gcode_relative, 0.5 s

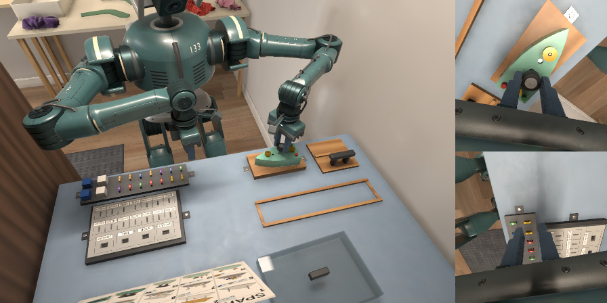R 360 -42 152, -1 -1 -100, 100 0 -1, 23. L 387 260 95, 1 0 -100, -95 -32 -1, 28. Base. Camera 893 -123 743, -63 24 -74, 35 94 0

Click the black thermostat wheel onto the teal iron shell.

T2 G91 G1 X0.8 Y-2.0 Z-9.2 A-0.2 B0.4 C-1.0 S0.0
